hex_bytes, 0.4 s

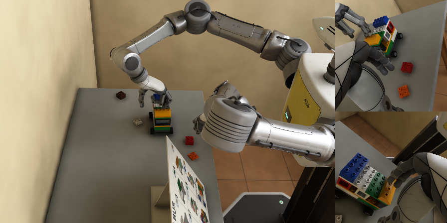R -6 924 1086, -6 100 -1, 99 7 8, 67, tips 12 9 134, 26 93 136, 7 93 136, -11 43 71. L 205 945 941, 1 100 0, 70 0 -72, 75, tips 11 -5 133, 25 -96 136, 7 -96 135, -11 -43 71. Base. Camera 1076, 4 66 75, 100 -6 0

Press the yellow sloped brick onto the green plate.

8028037E88008008005B58008008007FD7F38008017EF7FF80080080080980E7F88017EC7FF47C800800800800800800800800800800800800800800800
